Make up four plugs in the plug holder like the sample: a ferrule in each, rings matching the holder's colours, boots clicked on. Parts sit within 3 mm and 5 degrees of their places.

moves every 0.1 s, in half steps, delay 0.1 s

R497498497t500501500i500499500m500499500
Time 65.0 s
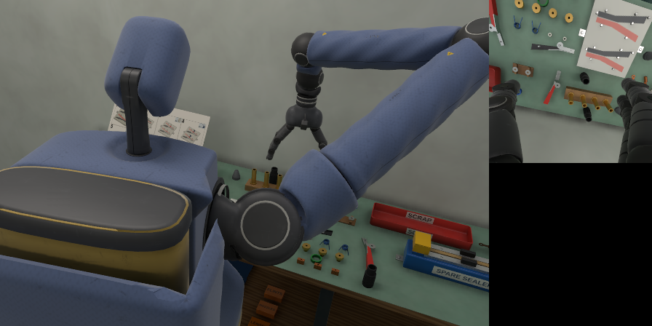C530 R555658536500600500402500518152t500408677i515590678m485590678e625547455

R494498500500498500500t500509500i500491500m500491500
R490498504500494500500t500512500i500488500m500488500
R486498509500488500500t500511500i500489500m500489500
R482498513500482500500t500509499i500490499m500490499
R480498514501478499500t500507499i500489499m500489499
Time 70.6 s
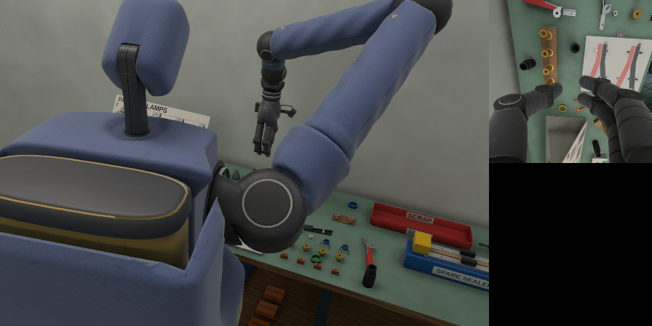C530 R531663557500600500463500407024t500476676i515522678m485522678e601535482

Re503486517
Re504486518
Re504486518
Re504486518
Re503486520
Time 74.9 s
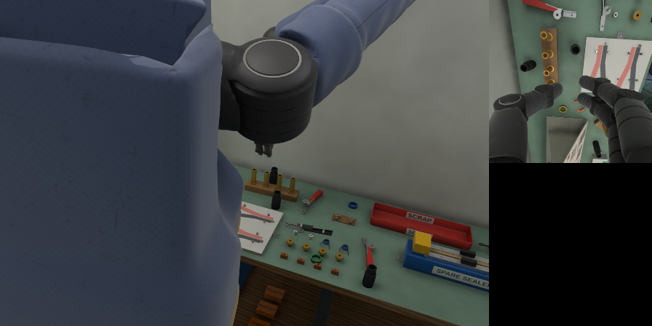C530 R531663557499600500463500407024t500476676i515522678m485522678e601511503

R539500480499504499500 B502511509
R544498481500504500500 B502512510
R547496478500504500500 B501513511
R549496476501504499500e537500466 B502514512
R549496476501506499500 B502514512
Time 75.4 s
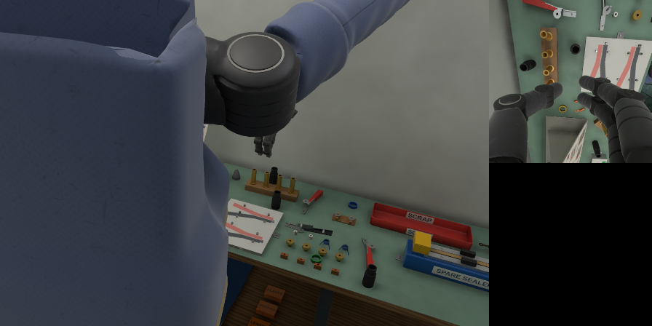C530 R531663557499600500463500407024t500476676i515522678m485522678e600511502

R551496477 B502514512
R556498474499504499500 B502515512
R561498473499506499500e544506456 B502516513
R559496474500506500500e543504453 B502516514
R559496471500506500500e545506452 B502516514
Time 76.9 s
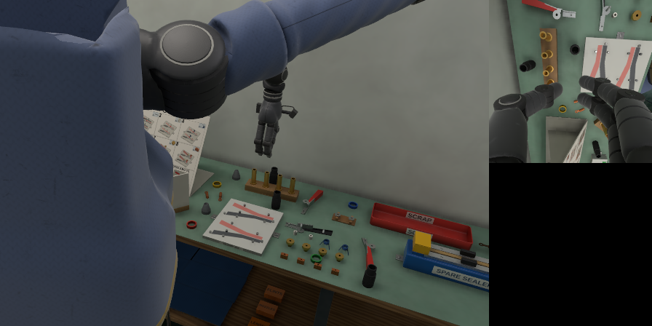C530 R531663557499600500463500407024t500476676i515522678m485522678e596519491

R556496474501506499500e541538442 B502516514
R556498474499506499500e542536440 B502516513
R554498474499506499500e535538447 B502515512
R554498474 B502515512
R552496476501504499500 B502514512
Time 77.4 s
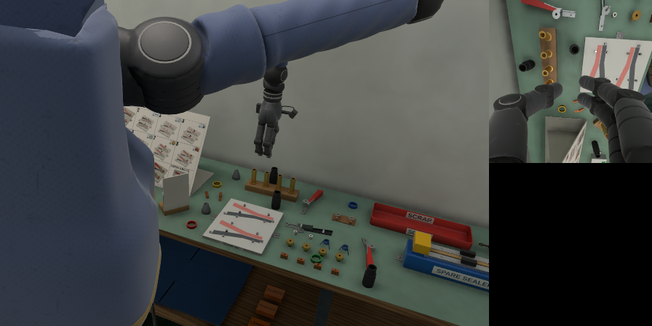C530 R531663557500600500463500407024t500476676i515522678m485522678e595528483

R548498477500506500500 B502513511
R545498477499506499500 B502512511
R542498480 B502512510
R538496481501502499500 B502511509
R535496481500504500500 B502510508
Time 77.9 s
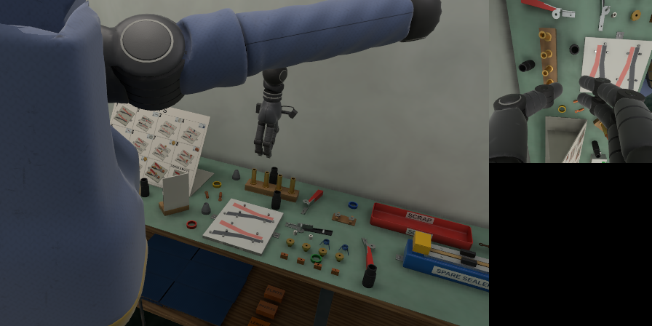C530 R531663557500600500463500407024t500476676i515522678m485522678e593536477

R534496483500504500500 B501510508
R530498484 B501509508
R525498486500502497500 B501508507
R523496489 B501506505
R520496491500502500500 B501505504
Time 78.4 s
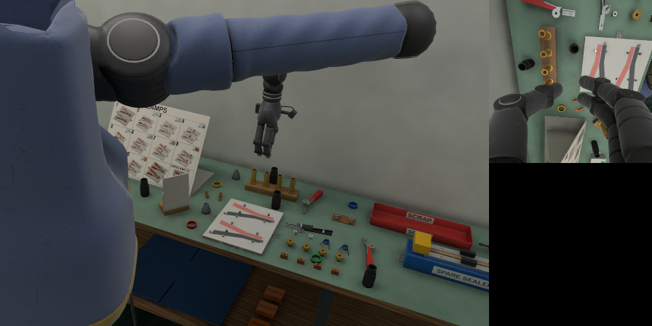C530 R531663557500600500464500407024t500476676i515522678m485522678e590544473

R517498491500502500500 B501504504
R511498491 B500504503
R504496493 B500503502
R501496493500502500500
hold
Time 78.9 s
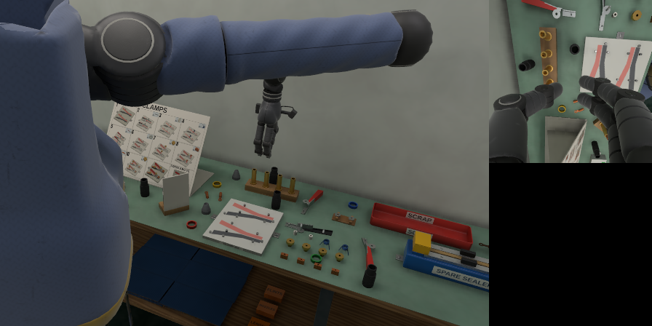C530 R531663557500600500464500407024t500476676i515522678m485522678e589548471

hold
hold
hold
hold
R494508511
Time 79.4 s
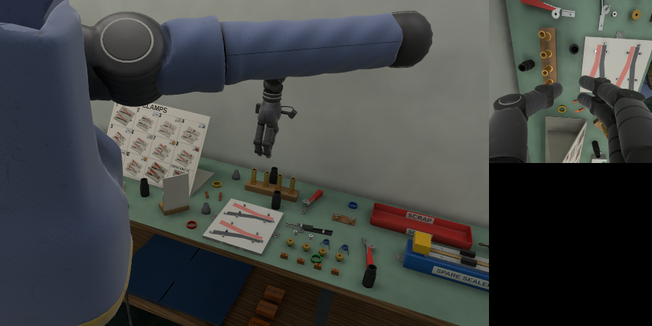C530 R531663557500600500463500407024t500476676i515522678m485522678e589548470

R489522528e485484541
R483536548497500500500e472474571
R478548562496500501500e460468592
R476554569496498501500e450468602
R478556568497498503500
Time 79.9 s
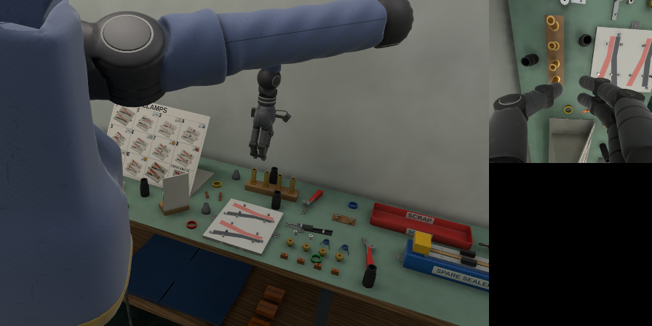C530 R527673568499600497463497407024t500476676i515522678m485522678e582541486

R481550554e461512571
R488544535499500501500e478536545
R494536517e492548523
R499528504e501540504
R500516497e503524500
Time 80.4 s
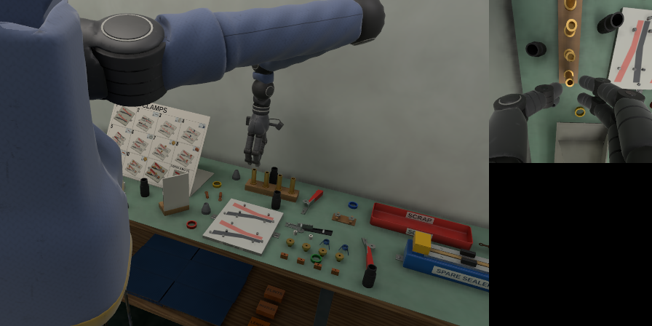C530 R524686579498600493464493407024t500476676i515522678m485522678e573544503

R497502497503500500500
hold
hold
R499514501e500520503
R499532501e499532507
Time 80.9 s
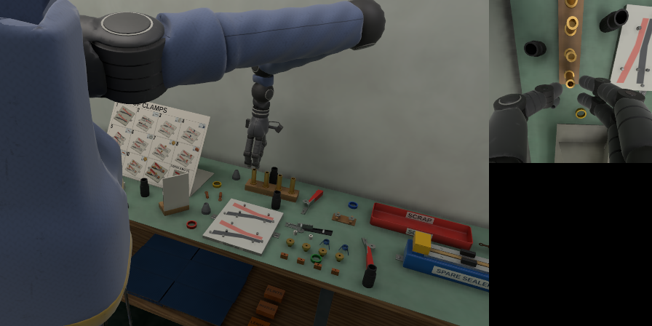C530 R524688580498600495464494407024t500476676i515522678m485522678e574547503

R499546501
R497546500e494540511
R497538497
R499526496
R499510499
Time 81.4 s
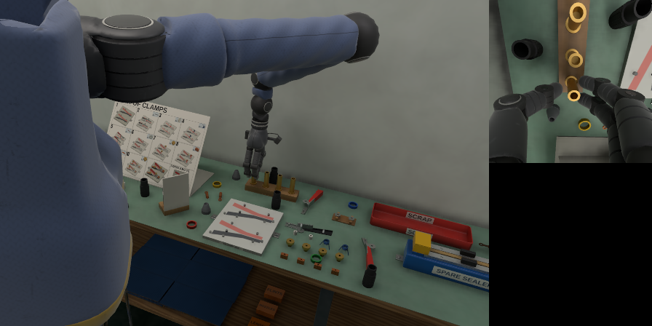C530 R524700580498600494464494407024t500476676i515522678m485522678e573556505

hold
hold
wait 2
Rt500504500i500495500m500495500
hold
Rt500505500i500494500m500494500
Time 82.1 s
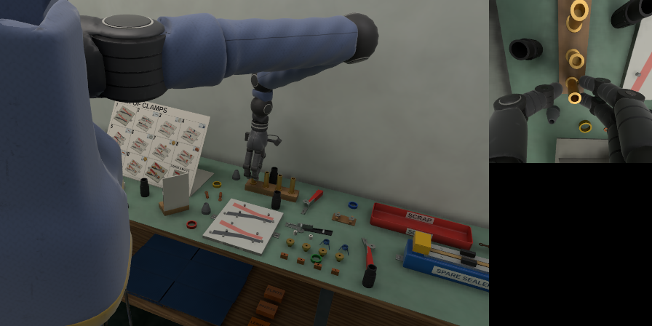C530 R524701580498600495464494407023t500477676i515522678m485522678e572556505

Rt500505500i500494500m500494500
Rt500504500i500494500m500494500
Rt500504501i500494500m500494500
Rt500504500i500494499m500499499
Rt500502499i500498499m500497499
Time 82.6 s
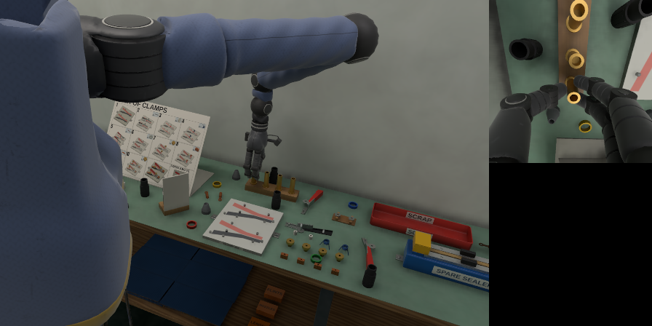C530 R524701580498600495464494407008t500483677i515513679m485514679e572556505

Rt500506496i500496497m500494497
Rt500507496i500495497m500492497
R499494499
R497482497
R497470497t500507498
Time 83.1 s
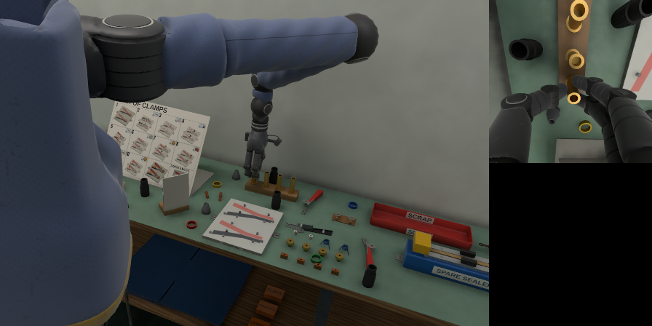C530 R524701580498600495464494407005t500485676i515512677m485513678e572556505

R497462497
R499462499t500508497i500495498
R499476499t500509496i500494498m500492497
R499490499t500510496i500492498m500491497
Ri500492497
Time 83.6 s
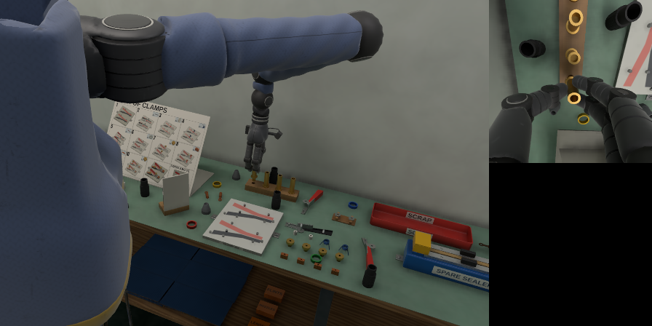C530 R524694580498600495464495407004t500485676i515512677m485513678e574554503

Rt500510496
R497492497
R496472496
R494450494
R487428487
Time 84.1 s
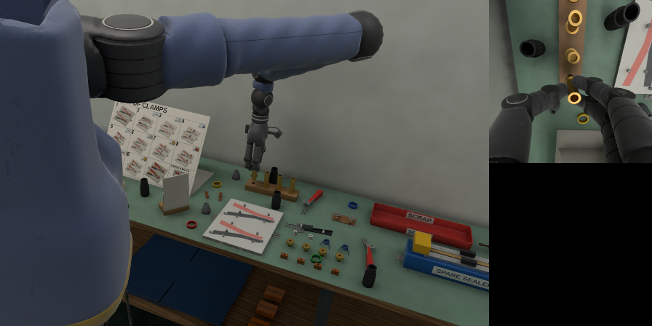C530 R523692580498600495464494407004t500485676i515511678m485512678e574554502

R479418479e510478482
R464424471e511480483
R453440459e510484484
R440464447
R425480440
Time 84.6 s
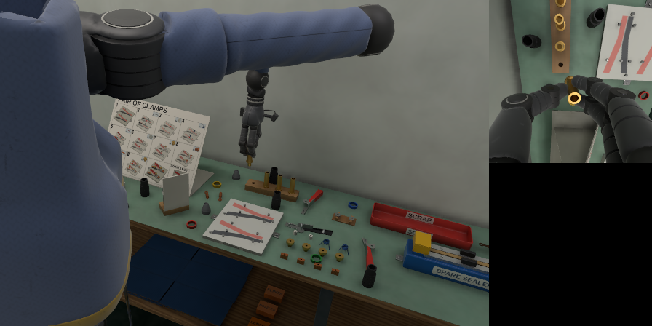C530 R517674574498600496464495407004t500485676i515511677m485512678e578549496

R409490444
R395498456e475496543
R381500473e462492564
R373498484e445492581
R370498495e434494590
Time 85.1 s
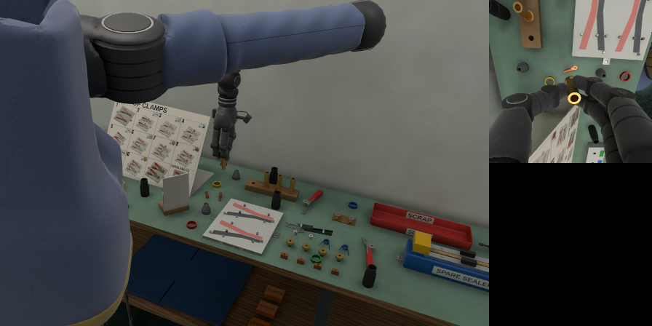C530 R492672562499600495464495407004t500485676i515511677m485512678e573548505

R367500501e424496594
R370500509e421494591
R371500514e417500587
R370498518e412502584
R373498518499500501500e404504580
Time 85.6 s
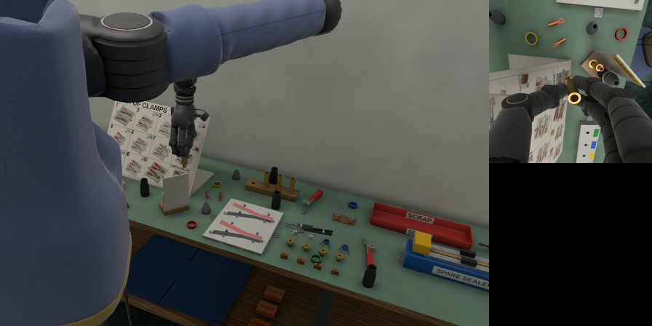C530 R457673563499600495464495407004t500485676i515511677m485512678e550546531

R370498521e399502577
R370500521e397506570
R370500521e392510564
R371498522e393510557
R371498522e390508552
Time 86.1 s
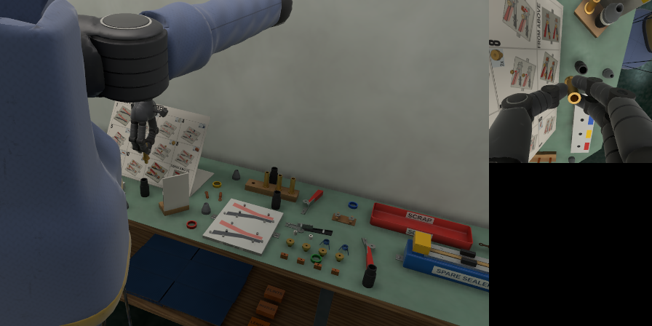C530 R422674569498600494464494407004t500485676i515511677m485512678e520547552

R371500519e390512546
R370500521e387516540
R373500521e389514533
R370498521e384512529
R371498522e384514524
